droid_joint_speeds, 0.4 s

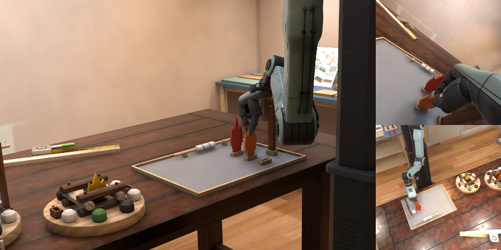R joints 47 7 108 21 -80 -30, 504 -317 1037, 6 -3 -100, 97 -23 7, 0, tips 19 45 148, 22 66 150, 8 53 84, -13 48 75. Torso joints 831. Base. Camera -618 1059 1504, 70 -67 -25, -70 -71 -5

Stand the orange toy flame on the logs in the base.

[-0.09, 0.01, 0.28, -0.07, -0.24, 0.18, 1.00, 0.000, 0.000, 0.000, 0.000, 0.000, 0.000, 0.000, 0.000, -0.010, 0.000, 0.003, -0.008, 0.000, 0.000, 0.000, 0.000]
